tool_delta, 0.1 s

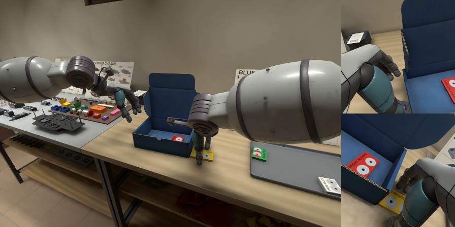R 103 409 499, 0 100 0, 33 -1 94, 72, tips 21 11 153, 30 104 155, 6 104 154. L -175 299 632, 37 92 -11, -22 -3 -98, 64, tips 21 -16 153, 30 -101 155, 6 -101 155. Base. Camera 1279, -2 43 90, 100 4 0

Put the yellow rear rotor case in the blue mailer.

R500499503500500500500t500501500i500500500m500500500 L500500500500500500499t500500500i500499500m500500500 B500500500
